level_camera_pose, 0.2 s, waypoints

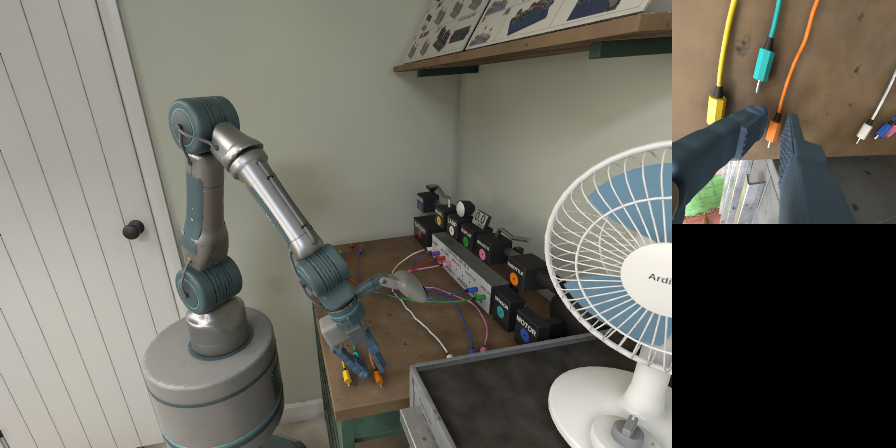R 45 540 599, 37 93 3, 92 -37 16, 19. Base. Camera 568, -3 35 94, 100 7 0
R511635400537593503592463516019 B500500500

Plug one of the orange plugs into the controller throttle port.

R513638400537593504591463517014 B501501500
